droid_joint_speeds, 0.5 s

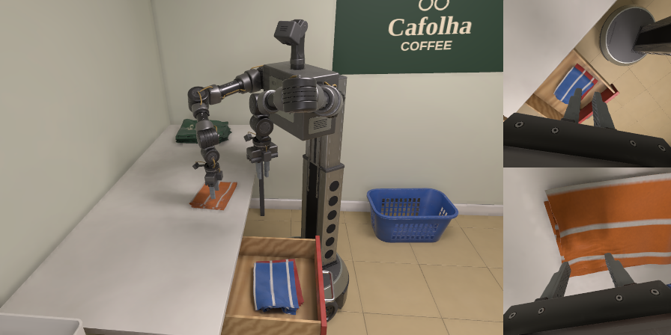R joints 85 0 -119 86 -63 -2 31, 474 -46 862, -3 -4 -100, -57 -82 5, 61. L joints 117 40 -116 142 -69 6 -82, 368 259 1072, 0 -1 -100, -100 1 0, 20. Torso joints 826. Base. Camera 904 1323 1723, -37 -81 -46, -90 44 -4

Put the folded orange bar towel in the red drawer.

[0.06, -0.11, -0.07, -0.29, -0.04, 0.25, -0.16, 0.48, 0.00, 0.00, 0.00, 0.00, 0.00, 0.00, 0.00, 0.82, 0.000, 0.000, 0.000, 0.000]
